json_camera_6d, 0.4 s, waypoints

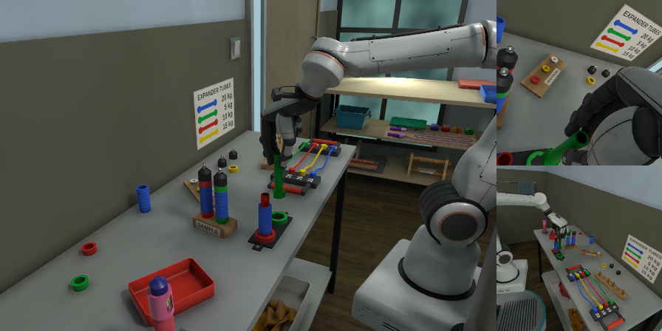R 78 -17 953, 0 91 40, -50 -35 79, 13, tips 22 46 176, 34 81 178, 9 79 178, -14 60 79, -31 60 72. Base. Camera 567, -1 -91 -41
{"arm": {"position": [0.078, -0.017, 0.953], "rotation": [-0.868, 0.204, -0.452, -0.496, -0.349, 0.795], "gripper": 0.013, "thumb": [0.022, 0.046, 0.176], "index": [0.034, 0.081, 0.178], "middle": [0.009, 0.079, 0.178], "ring": [-0.014, 0.060, 0.079], "little": [-0.031, 0.060, 0.072]}, "base": [0.000, 0.000, 0.000]}

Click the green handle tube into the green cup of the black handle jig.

{"arm": {"position": [0.082, 0.026, 0.975], "rotation": [-0.870, 0.208, -0.448, -0.494, -0.351, 0.796], "gripper": 0.000, "thumb": [0.023, 0.055, 0.174], "index": [0.033, 0.077, 0.177], "middle": [0.009, 0.076, 0.177], "ring": [-0.014, 0.061, 0.079], "little": [-0.031, 0.060, 0.072]}, "base": [0.000, 0.000, 0.000]}
